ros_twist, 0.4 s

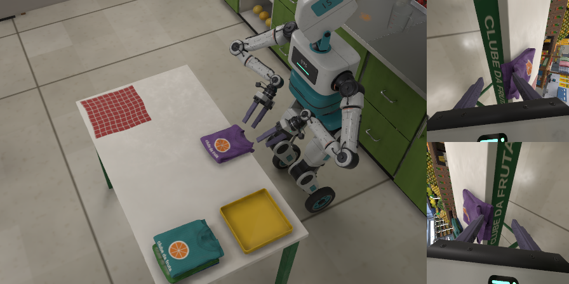R 393 -53 807, 74 26 -62, -64 0 -77, 80. L 393 91 807, 75 -26 -61, 64 0 77, 84. Base. Camera 1266 1275 2557, -28 -57 -77, -89 45 -1

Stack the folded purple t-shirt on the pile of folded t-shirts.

right_twist: {linear: {x: 0.076, y: 0.000, z: -0.011}, angular: {x: 0.00, y: -0.64, z: -0.01}}
right_gripper: {position: 0.089}
left_twist: {linear: {x: 0.077, y: -0.002, z: -0.011}, angular: {x: 0.01, y: -0.63, z: 0.01}}
left_gripper: {position: 0.089}
cmd_vel: {linear: {x: 0.000, y: 0.000}, angular: {z: 0.000}}
